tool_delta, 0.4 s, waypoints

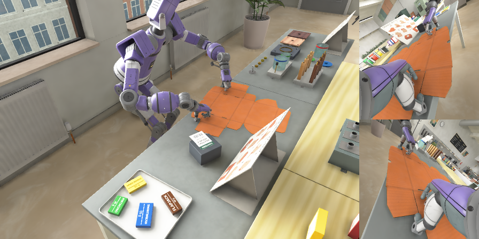R 109 926 1163, 11 99 5, 88 -12 45, 26, tips 14 18 106, 16 75 107, 6 44 74, -10 40 66. L 279 926 1479, 2 99 -12, -11 12 99, 26, tips 14 -18 106, 16 -75 107, 6 -44 74, -10 -40 66. Base. Camera 925, -2 62 78, 100 3 0

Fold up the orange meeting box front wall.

R503497503499501500499t508502500i500500500m500500500r499500500 L503504502500501500499t505500500i500500500m500501500r500500500 B500500500
